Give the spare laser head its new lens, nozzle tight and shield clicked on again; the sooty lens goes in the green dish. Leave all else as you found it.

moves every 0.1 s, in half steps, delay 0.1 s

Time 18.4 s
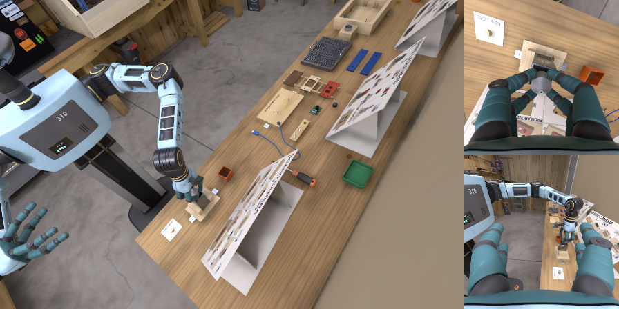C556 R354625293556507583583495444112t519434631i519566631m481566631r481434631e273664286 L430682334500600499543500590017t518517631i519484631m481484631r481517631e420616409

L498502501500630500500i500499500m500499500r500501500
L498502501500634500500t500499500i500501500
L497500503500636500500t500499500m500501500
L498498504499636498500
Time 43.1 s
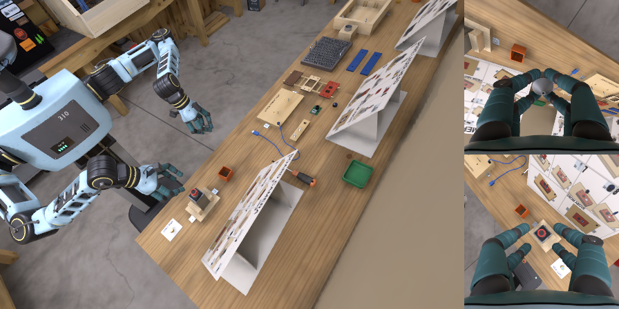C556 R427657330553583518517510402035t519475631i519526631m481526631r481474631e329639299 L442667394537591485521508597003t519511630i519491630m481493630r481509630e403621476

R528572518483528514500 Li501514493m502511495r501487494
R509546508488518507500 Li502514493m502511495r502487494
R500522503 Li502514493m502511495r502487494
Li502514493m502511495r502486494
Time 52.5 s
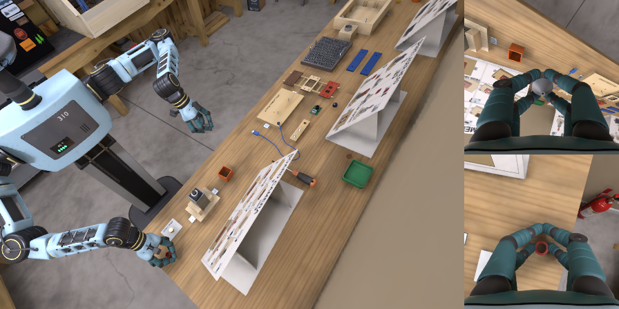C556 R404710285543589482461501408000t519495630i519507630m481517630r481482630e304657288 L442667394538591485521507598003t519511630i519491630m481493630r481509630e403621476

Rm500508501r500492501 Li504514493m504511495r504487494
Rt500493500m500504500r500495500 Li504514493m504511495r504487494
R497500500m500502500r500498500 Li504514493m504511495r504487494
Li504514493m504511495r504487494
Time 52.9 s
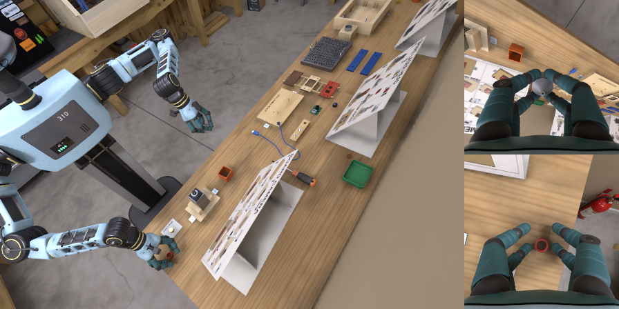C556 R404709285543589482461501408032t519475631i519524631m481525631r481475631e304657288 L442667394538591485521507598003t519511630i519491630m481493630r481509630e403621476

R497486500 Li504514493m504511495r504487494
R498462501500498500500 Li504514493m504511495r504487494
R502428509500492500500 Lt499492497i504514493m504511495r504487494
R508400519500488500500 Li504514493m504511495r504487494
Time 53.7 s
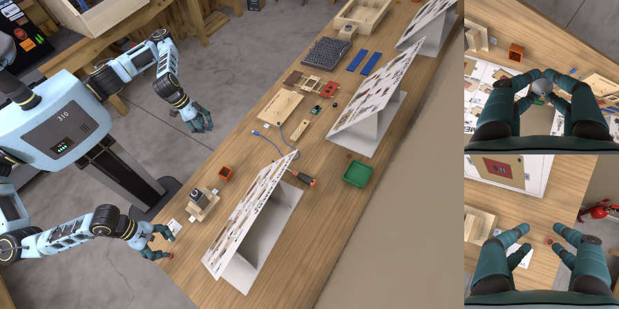C556 R408688292544589487470500405034t519475631i519525631m481525631r481474631e308651286 L442667394538591485521507598003t519511630i519491630m481493630r481509630e403621476

R556426596500480500500 Li504514493m504511495r504487494
R561440605500482500500 Li504514493m504511495r504487494
R563454608500482500500 Li504514493m504511495r504487494
R564468613499482498500e575466566 Li504514493m504511495r504487494
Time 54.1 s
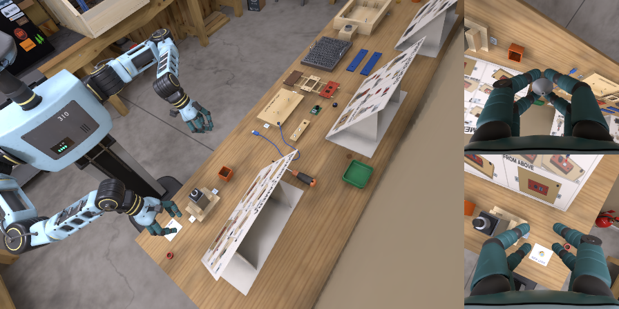C556 R418676308544589492481500402034t519475631i519525631m481525631r481474631e320645291 L442667394538591485521507598003t519511630i519491630m481493630r481509630e403621476

R566482612500480497500 Li504514493m504511495r504487494
R565496610500482497500 Li504514493m504511495r504487494
R552512592500484497500 Li504514493m504511495r504487494
R537524568500488497500 Li504514493m504511495r504487494
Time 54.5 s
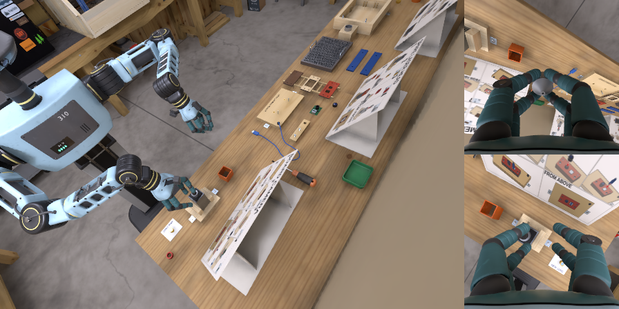C556 R430673327545589496492500400034t519475631i519525631m481525631r481474631e332640303 L442667394538591485521507598003t519511630i519491630m481493630r481509630e403621476

R519532539500492497500 Li504514493m504511495r504487494
R507534518 Li504514493m504511495r504487494
R498526504 Li504514493m504511495r504487494
Li504514493m504511495r504487494
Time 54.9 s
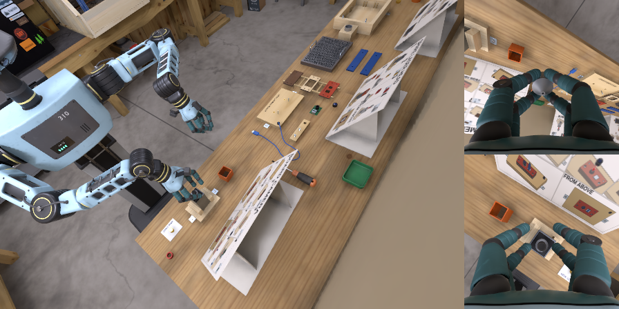C556 R434678334546589498496500400034t519475631i519525631m481525631r481474631e336640311 L442667394538591485521507598003t519511630i519491630m481493630r481509630e403621476

Li504514493m504511495r504487494
Li504514493m504511495r504487494
Li504514493m504511495r504487494
Li504514493m504511495r504487494
R497498500t500505500i500494500m500496500r500505500 Li504514493m504511495r504487494
Li504514493m504511495r504487494
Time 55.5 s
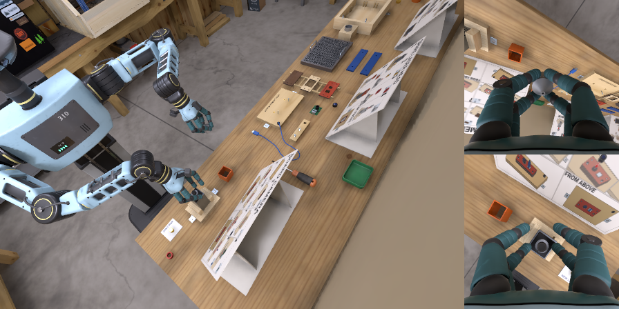C556 R434680334546589499496500400034t519475631i519525631m481525631r481474631e335641311 L442667394538591485521507598003t519511630i519491630m481493630r481509630e403621476

Rt500505500i500494500m500496500r500505500 Li504514493m504511495r504487494
Rt500505500i500494500m500496500r500505500 Li504514493m504511495r504487494
Rt500505500i500494500m500496500r500505500 Li504514493m504511495r504487494
Rt500505500i500494500m500496500r500505500 Li504514493m504511495r504487494
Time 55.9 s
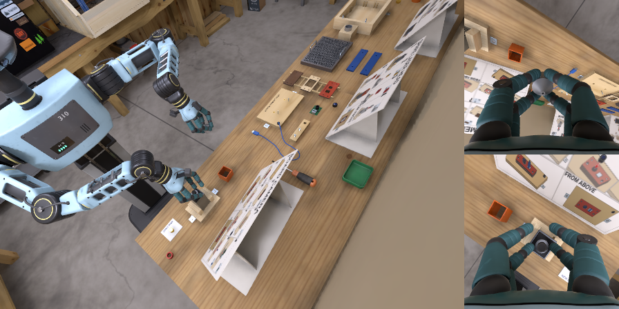C556 R434680334546589499496500400021t519481631i519518631m481521631r481480631e336641311 L442667394538591485521507598003t519511630i519491630m481493630r481509630e403621476

Rt500505500i500494500m500496500r500505500 Li504514494m504511495r504487494
Rt500505500i500494500m500496500r500505500 Li504514494m504511495r504487494
Rt500505500i500494500m500496500r500505500 Li504514493m504511495r504487494
Rt500505500i500494500m500496500r500505500 Li504514493m504511495r504487494
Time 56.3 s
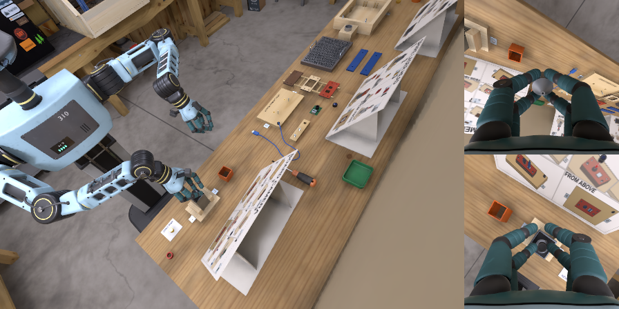C556 R434680334546589499496500400007t519488631i519511631m481516631r481485631e336641311 L442667394538591485521507598003t519511630i519491630m481493630r481509630e403621476

Rt500505500i500495500m500501500r500500499 Li504514493m504511495r504487494
Rt500505500r500500499 Li504514493m504511495r504487494
R497496500t500502499i500496498m500495498r500506498 Li504514493m504511495r504487494
R497484500t500504497i500490495m500489496r500512496 Li504514493m504511495r504487494
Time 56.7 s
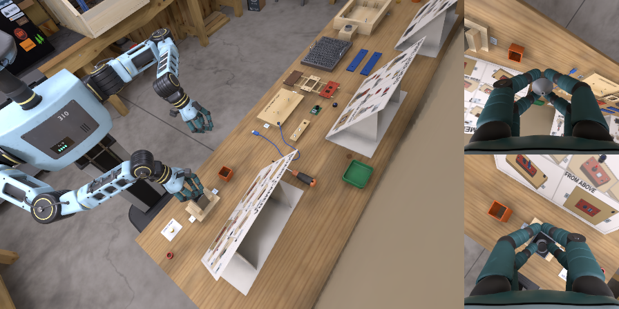C556 R434680334546589499496500400000t519493631i519507632m481516631r481485631e336641311 L442667394538591485521507598003t519511630i519491630m481493630r481509630e403621476

R496464498499504498500t500508495i500485492m500484494r500517493 Li504514493m504511495r504487494
R492434494497512497500t500509495i500484491m500483493r500518492 Li504514493m504511495r504487494
R484408484496520495500i500485492e503462485 Li504514493m504511495r504487494
R475390469496528493500e498456473 Li504514493m504511495r504487494
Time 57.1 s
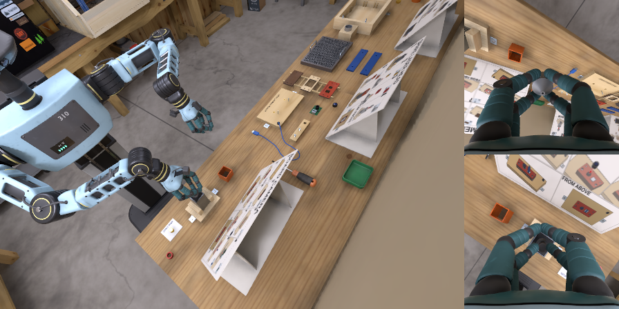C556 R434676333546589498495500400000t519493630i519505631m481515631r481488631e336639310 L442667394538591485521507598003t519511630i519491630m481493630r481509630e403621476

R463384452495532491500 Li504514493m504511495r504487494
R452388436494534489500 Li504514493m504511495r504487494
R444396422494534489500 Li504514493m504511495r504487494
R437404414494534489500 Li504514493m504511495r504487494
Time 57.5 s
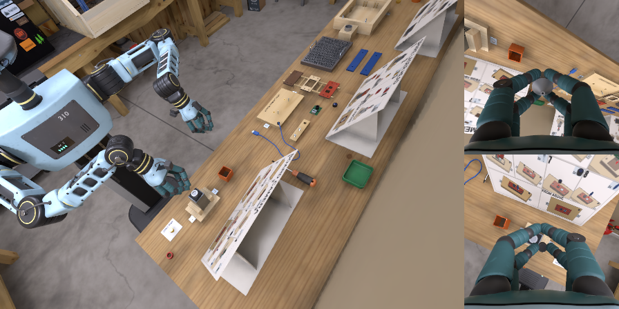C556 R429656326550586487477498403000t519494630i519504631m481515631r481488631e334633304 L442667394538591485521507598003t519511630i519491630m481493630r481509630e403621476

R434414407494534489500 Li504514493m504511495r504487494
R431420404494534487500e455480442 Li504514493m504511495r504487494
R429426401494534487500e454478444 Li504514493m504511495r504487494
R427434399494532487500e446484444 Li504514493m504511495r504487494
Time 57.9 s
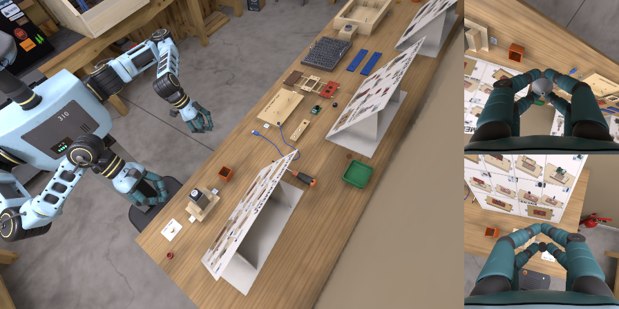C556 R419641311552581474459498409000t519494630i519504631m481515631r481488631e328630295 L442667394538591485521507598003t519511630i519491630m481493630r481509630e403621476

R430440402494530487500 Li504514493m504511495r504487494
R439450413495526488500 Li504514493m505511495r504487494
R451460431497522490500 Li504514493m505511495r504487494
R470476457 Li504514493m505511495r504487494
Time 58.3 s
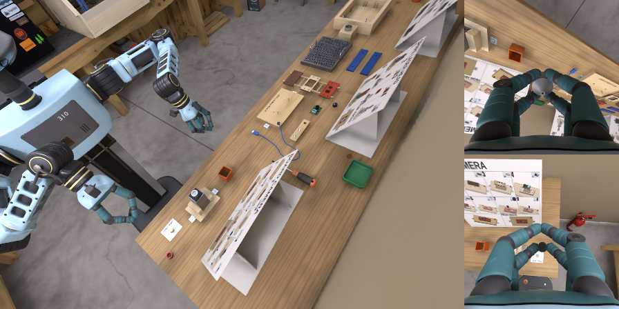C556 R408630295553576463444499417000t519494630i519504631m481515631r481488631e319628286 L442667394538591485521507598003t519511630i519491630m481493630r481509630e403621476

Li504514493m505511495r504487494
Li504514493m505511495r504487494
Li504514493m505511495r504487494
Li504514493m505511495r504487494
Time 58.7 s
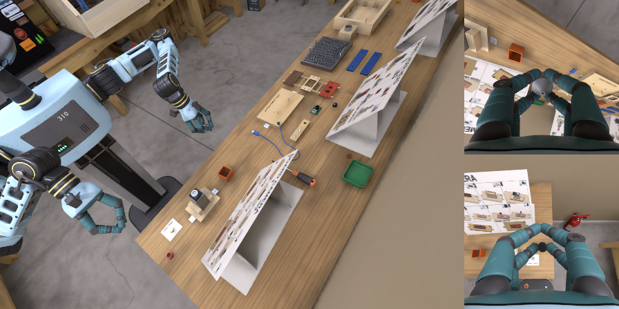C556 R404627290553574459439500421000t519494630i519504631m481515631r481488631e316627284 L442667394538591485521507598003t519511630i519491630m481493630r481509630e403621476

Li504514493m505511495r504487494
Li504514493m505511495r504487494 B501501500
Li504514493m505511495r505487494 B502505500
Li504514493m505511495r505487494 B505511500
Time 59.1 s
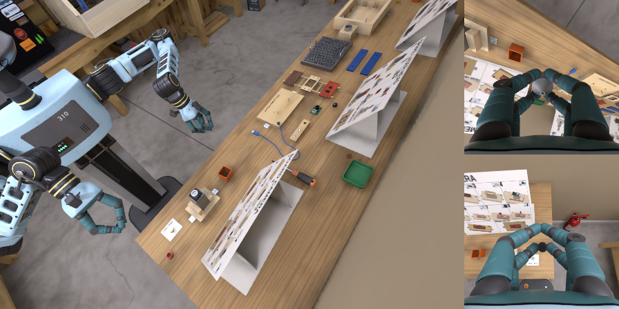C556 R404627289553574459439500421000t519494630i519504631m481515631r481488631e317627284 L442667394538591485521507598003t519511630i519491630m481493630r481509630e403621476

Li504515493m505511495r505487494 B507517500
Li504515493m505511495r505487494 B510523500
Li504515493m505511495r505487494 B512528500
Li504514493m505511495r505487494 B514533500
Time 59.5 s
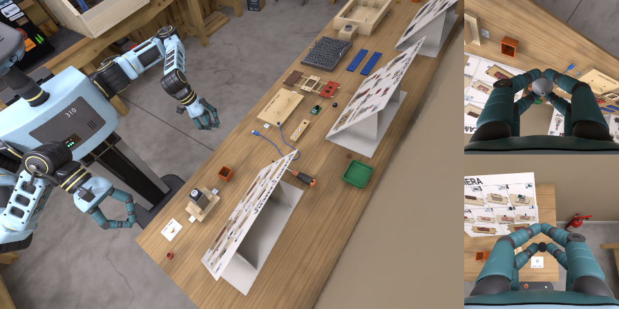C556 R412627293553574459439500421000t519494630i519504631m481515631r481488631e323627287 L450667398538591486521507598003t519511630i519492630m481493630r481509630e410621479

Li505514493m505511495r505487494 B516538500
R497498503 Li505514493m505511495r505487494 B518542500
Li505514493m505511495r505487494 B520546500
Li505514493m505511495r505487494 B522550500
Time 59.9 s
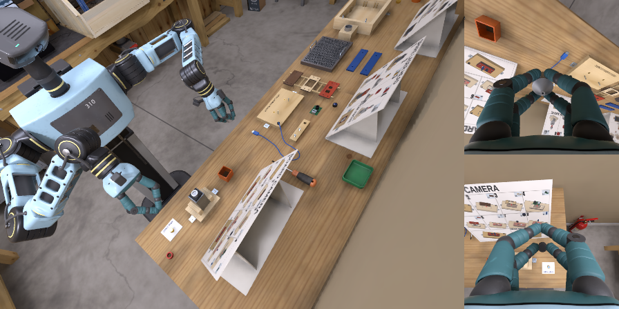C556 R429627301553574459439500421000t519494630i519504631m481515631r481488631e339627295 L467667406538591485521507598003t519511630i519492630m481493630r481509630e425621487

Li505514493m505511495r505487494 B523554499
Li505515493m505511495r505487494 B524556499
Li505515493m505511495r505487494 B525559500
Li505514493m505511495r505487494 B526561500
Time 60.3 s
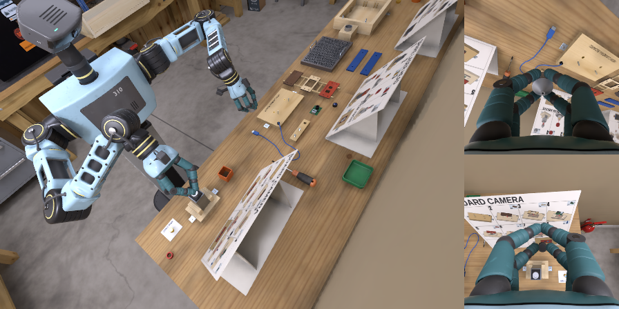C556 R452628312553574459439500421000t519494630i519504631m481515631r481488631e361627305 L490667417538591485521507598003t519511630i519492630m481493630r481509630e448621498

Li505514493m505511495r505487494 B527563500
Li505515493m505511495r505487494 B528564500
Li505515493m505511495r505487494 B528565500
Li505515493m505511495r505487494 B528565500
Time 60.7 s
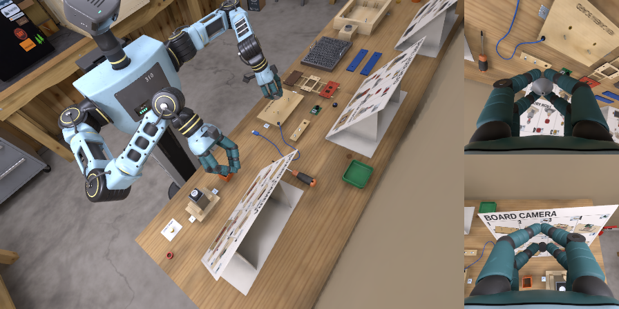C556 R479627325553574459439500421000t519494630i519504631m481515631r481488631e388627318 L517667430538591485521507598003t519511630i519492630m481493630r481509630e474621511

Li505515493m505511495r505487494 B528565500
Li505515493m505511495r505487494 B528564500
Li505515492m505511494r505487494 B527563499
Li505515492m505511494r505487494 B526561499
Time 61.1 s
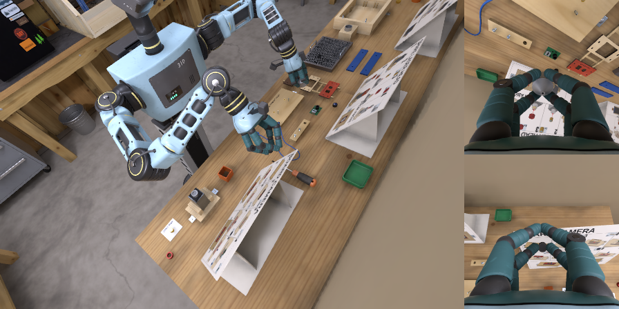C556 R503627337553574459439500421000t519494630i519504631m481515631r481488631e415627331 L541667442538591485521507598003t519511630i519492630m481493630r481509630e502621524

Li505515493m505511495r505487494 B525558500
Li505514493m505511495r505487494 B524555500
Li505514493m505511495r505487494 B522553500
Li505514493m505511495r505487494 B521549500
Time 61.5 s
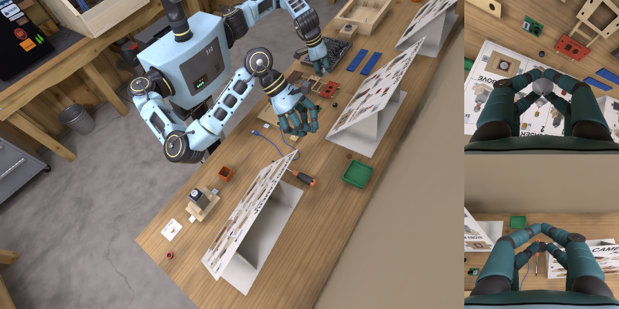C556 R530628350553574459439500421000t519494630i519504631m481515631r481488631e440627343 L569667455538591485521507598003t519511630i519492630m481493630r481509630e527621536

Li505514493m505511495r505487494 B519545500
Li505514493m505511495r505487494 B518541500
Li505514493m505511495r505487494 B516536500
Li505514493m505511495r505487494 B514531500
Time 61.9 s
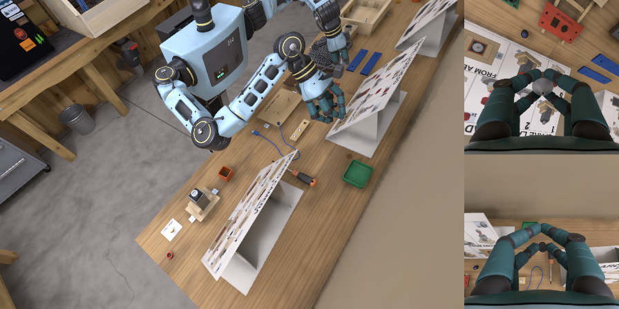C556 R549627359553574459439500421000t519494630i519504631m481515631r481488631e459627353 L588667464538591485521507598003t519511630i519492630m481493630r481509630e546621545

Li505514493m505511495r505487494 B511526500
Li505514493m505511495r505487494 B509521500
Li505514493m505511495r505487494 B506516500
Li505514493m505511495r505487494 B504510500
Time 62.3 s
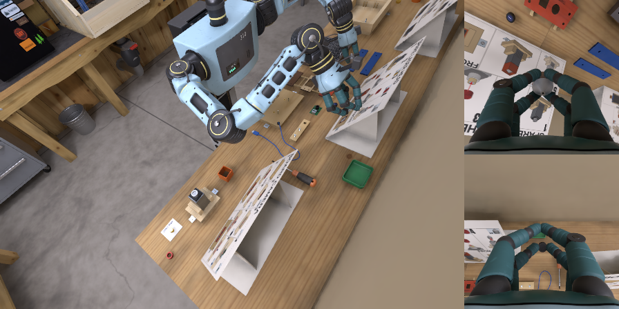C556 R560628364553574459439500421000t519494630i519504631m481515631r481488631e471627358 L598667469538591485521507598003t519511630i519492630m481493630r481509630e558621550

Li505515493m505511495r505487494
Li505515493m505511495r505487494
Li505514493m505511495r505487494
Li505515492m505511495r505487494
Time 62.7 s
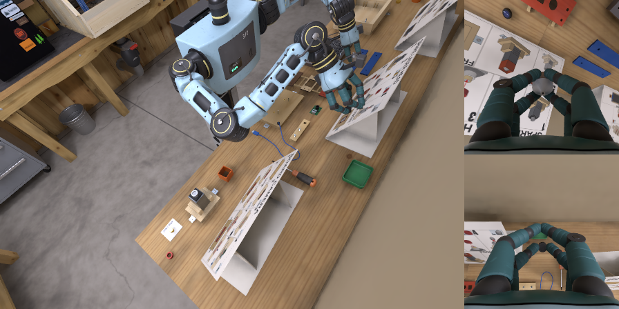C556 R561627365553574459439500421000t519494630i519504631m481515631r481488631e473627359 L599667469538591485521507598003t519511630i519492630m481493630r481509630e560621552

Li505515492m505511495r505487494
Li505515492m505511495r505487494
Li505514493m505511495r505487494
Li505514493m505511495r505487494
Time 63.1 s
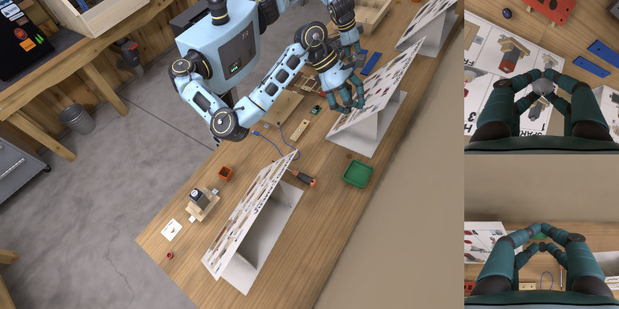C556 R561628365553574459439500421000t519494630i519504631m481515631r481488631e473627359 L600667469538591485521507598003t519511630i519492630m481493630r481509630e560621552

Li505514493m505511495r505487494
Li505514493m505511495r505487494
Li505514493m505511495r505487494
Li505514493m505511495r505487494
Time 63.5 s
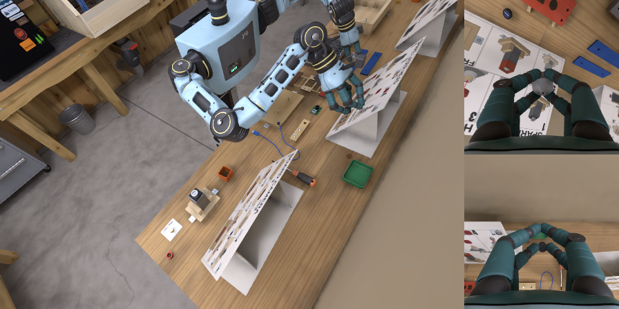C556 R561627365553574459439500421000t519494630i519504631m481515631r481488631e473627359 L599667469538591485521507598003t519511630i519492630m481493630r481509630e560621552

Li505514493m505511495r505487494
R497502500 Li505514493m505511495r505487494
R499526498 Li505514493m505511495r505487494
R503556500 Li505514493m505511495r505487494
R507588499 Li505514493m505511495r505487494
